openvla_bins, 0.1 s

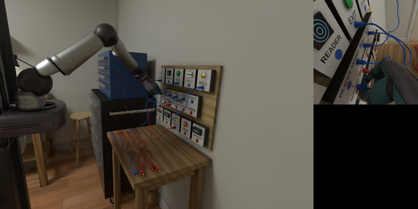R 24 -81 1081, 53 56 64, 45 46 -77, 1, tips 15 35 124, 16 57 126, 7 45 62, -10 43 56, -22 42 51. Base. Camera 456, 4 -97 -23

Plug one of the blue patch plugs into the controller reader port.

129 126 129 128 134 129 0 128 128 128 128 128 128 128 128 128 128 128 128 128 128 128 128 128 128
